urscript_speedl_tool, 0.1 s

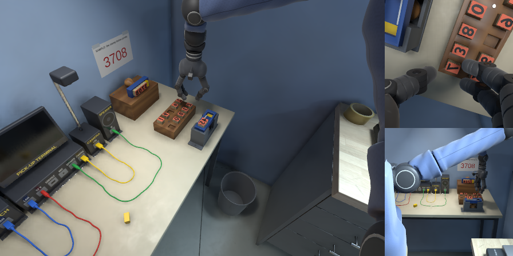R 27 534 687, 0 100 -1, -98 0 20, 34, tips 0 -29 177, 15 28 178, -15 28 179. Base. Camera 665, 4 74 67, 100 -6 0

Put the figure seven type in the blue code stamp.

speedl(in_tool([-0.032, 0.019, 0.068, -0.02, 0.00, 0.69]), a=5)
rq_move(197)
set_thumb([0.000, 0.000, 0.000])
set_index([0.000, 0.000, 0.000])
set_middle([0.000, 0.000, 0.000])
set_base([0.000, 0.000, 0.00])
